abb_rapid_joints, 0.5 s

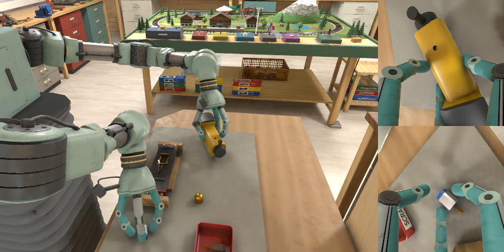R joints 93 14 -115 102 -146 121 118, 491 -152 35, 19 -53 -83, -28 78 -56, 40, tips 0 -28 147, 24 14 147, -24 14 147. L joints 72 39 -68 72 -117 86 -156, 640 218 65, 21 -40 -89, -93 -37 -5, 51, tips 0 44 146, 21 -15 145, -27 -16 145. Torso joints 318. Base. Camera 660 -509 574, -13 83 -55, 99 14 -1
T_ROB_R: MoveAbsJ [93.2,14.2,-115.2,102.1,-145.8,120.5,118.5], vmax, fine, tool0;
T_ROB_R: g_MoveTo 40.0;
T_ROB_R: Set_thumb [0.0,-28.2,146.6];
T_ROB_R: Set_index [24.5,13.8,147.0];
T_ROB_R: Set_middle [-23.9,14.0,146.6];
T_ROB_L: MoveAbsJ [72.4,39.0,-68.2,72.4,-116.9,86.5,-155.5], vmax, fine, tool0;
T_ROB_L: g_MoveTo 51.1;
T_ROB_L: Set_thumb [0.0,43.7,146.5];
T_ROB_L: Set_index [20.7,-15.3,144.9];
T_ROB_L: Set_middle [-26.7,-15.9,145.2];
Set_torso [317.8];
Set_base [0.0,0.0,0.0];

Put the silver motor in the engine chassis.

T_ROB_R: MoveAbsJ [93.1,14.2,-115.2,102.1,-145.8,120.5,118.6], vmax, fine, tool0;
T_ROB_R: g_MoveTo 23.3;
T_ROB_R: Set_thumb [0.0,-28.3,146.6];
T_ROB_R: Set_index [12.5,7.2,145.4];
T_ROB_R: Set_middle [-12.9,7.4,145.0];
T_ROB_L: MoveAbsJ [72.4,39.0,-68.3,72.4,-116.9,86.6,-155.5], vmax, fine, tool0;
T_ROB_L: g_MoveTo 36.0;
T_ROB_L: Set_thumb [0.0,21.7,140.5];
T_ROB_L: Set_index [18.7,0.6,140.9];
T_ROB_L: Set_middle [-26.0,-4.1,142.5];
Set_base [0.1,0.0,0.0];
